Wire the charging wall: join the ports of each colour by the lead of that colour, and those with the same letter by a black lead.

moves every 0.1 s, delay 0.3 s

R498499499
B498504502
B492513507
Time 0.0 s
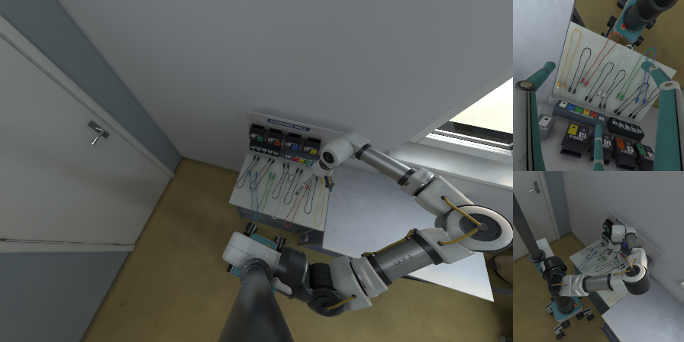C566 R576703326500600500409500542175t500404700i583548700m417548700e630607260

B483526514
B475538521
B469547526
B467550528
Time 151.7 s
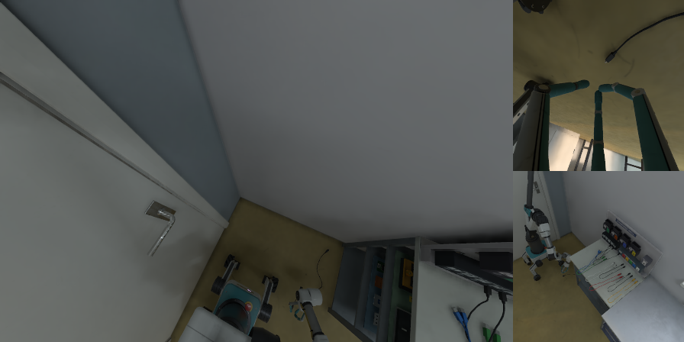C566 R569861152475584451589500455014t500473699i506503699m494503700e576725135

R501526502e472536503
R503518505501500498500e472531502
R503509506e476521502
Re484511502
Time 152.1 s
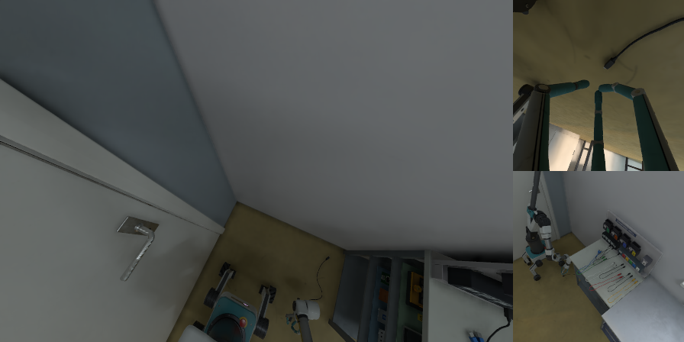C566 R562858136474583450589501454014t500473699i506503699m494503700e560723120

hold
hold
hold
hold
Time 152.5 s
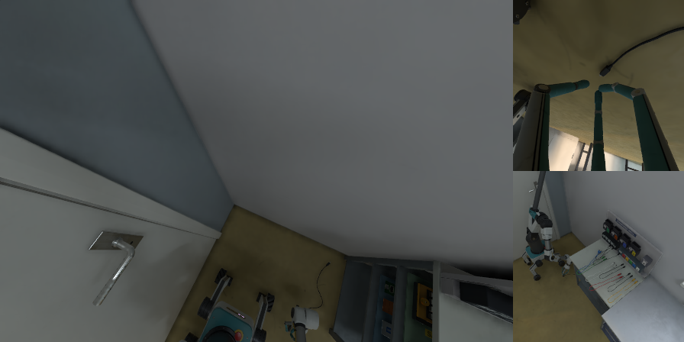C566 R560854130475584451589500454014t500473699i506503699m494503700e548724112

R504503503499502501500
R508506506499504501500
R511507508498506501500
R509506507498506501500
hold
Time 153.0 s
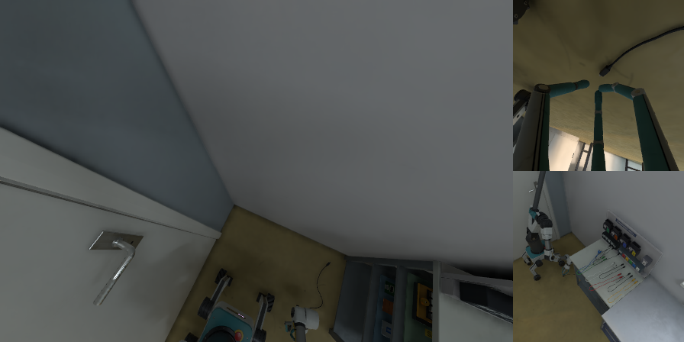C566 R560855130474583451588500453014t500473699i506503699m494503700e548724113

R502501502
hold
hold
hold
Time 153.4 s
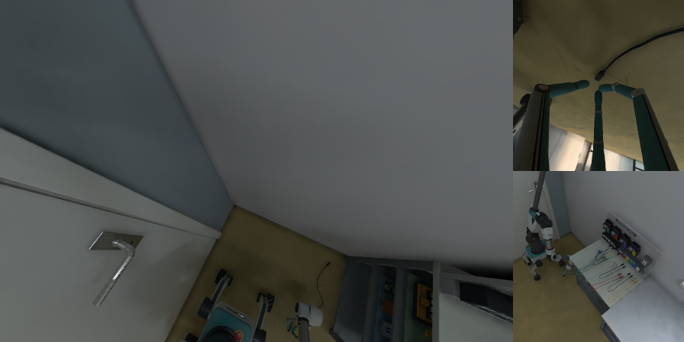C566 R563857133470582451585500448014t500473699i506503699m494503700e550727119

R499507497500501500500
R499515494500502500500
R499521493
R500522495500502500500
R499519497
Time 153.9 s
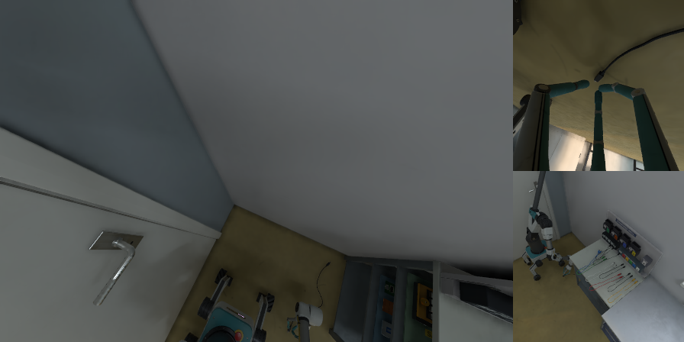C566 R563859132469582451585500447014t500473699i506503699m494503700e550728121

R499515499
hold
R500503500
hold
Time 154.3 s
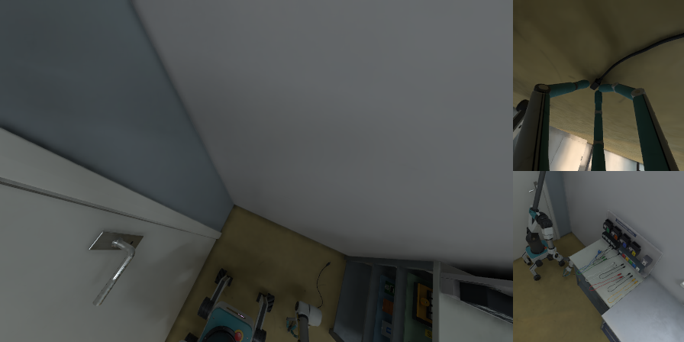C566 R562866130468582452584500446014t500473699i506503699m494503700e549730128

hold
hold
R500502500
R501504500
R500504500
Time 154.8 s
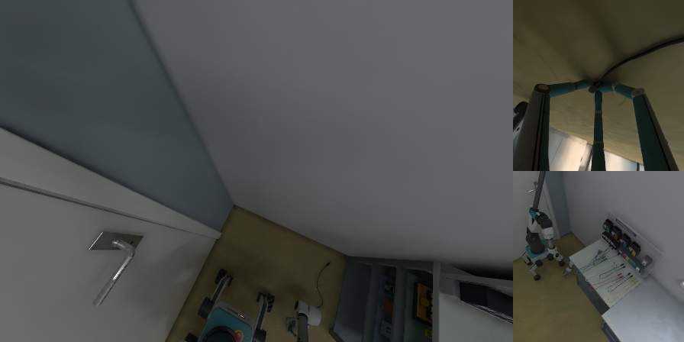C566 R562867131468582452584500446014t500473699i506503699m494503700e549731130

Ri503501502
Ri505502503
Rt500501500i507503504
Rt500501501i510503505
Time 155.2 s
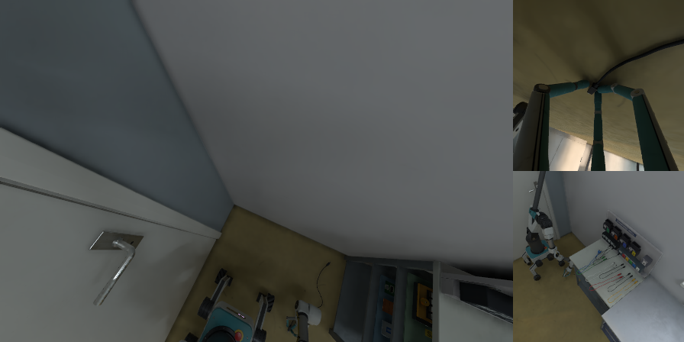C566 R563868131469582452584500446013t500473699i503502698m493503700e550731131

R499502499i512504506
R499501499t500501501i515505506
R499500499i517505506
R499499500
R500499502t500500499i503501500
R500500503t500499499i504502499
Ri505502498
Ri506503499
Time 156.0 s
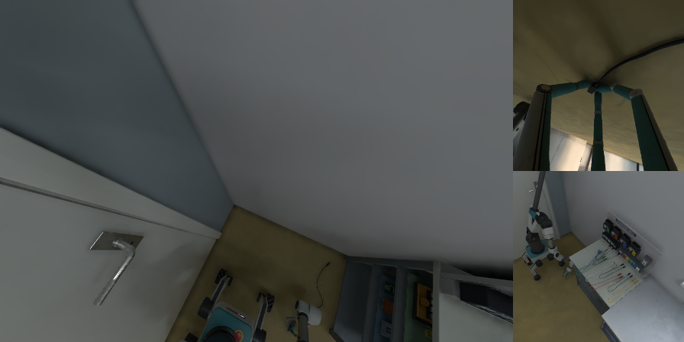C566 R563867131468582452584500446013t500474701i504502700m493503700e550731131

Ri507502502
Ri506502504
R500499500i503500505
Rt500503500i502501502m504498500
